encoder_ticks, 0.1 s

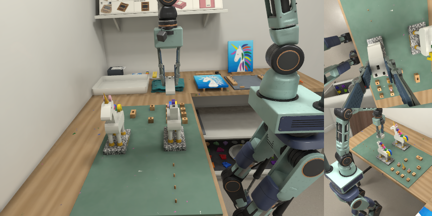R joints 10 10 17 107 -4 64 -83, 450 33 296, -1 -1 -100, 100 2 -1, 33. Torso joints 378. Base. Camera 453 825 547, 3 -91 -42, -100 -2 -4
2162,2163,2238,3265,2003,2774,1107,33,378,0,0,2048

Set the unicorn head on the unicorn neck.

2141,2158,2251,3281,2008,2760,1140,26,378,0,0,2048
